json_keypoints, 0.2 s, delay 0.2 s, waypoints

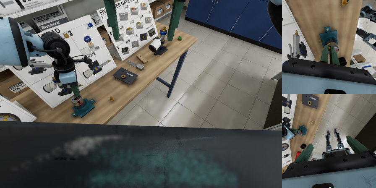R 366 7 393, 0 0 -100, 0 -100 0, 110. L 396 300 103, -22 3 -97, -87 -45 18, 7. Base. Camera 110 2 531, 56 2 -83, 4 -100 0
{"right": {"points": [365.8, 6.5, 512.8, 365.5, 71.5, 392.9, 365.6, -58.5, 392.8]}, "left": {"points": [422.1, 296.3, 219.7, 383.7, 294.2, 105.3, 407.4, 306.6, 100.3]}, "base": [0.0, 0.0, 0.000]}

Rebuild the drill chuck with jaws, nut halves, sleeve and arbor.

{"right": {"points": [364.8, 6.5, 512.6, 364.8, 71.5, 392.6, 364.8, -58.5, 392.6]}, "left": {"points": [422.3, 296.3, 220.2, 379.9, 292.1, 106.6, 411.5, 308.6, 100.0]}, "base": [-0.1, -0.1, 0.000]}
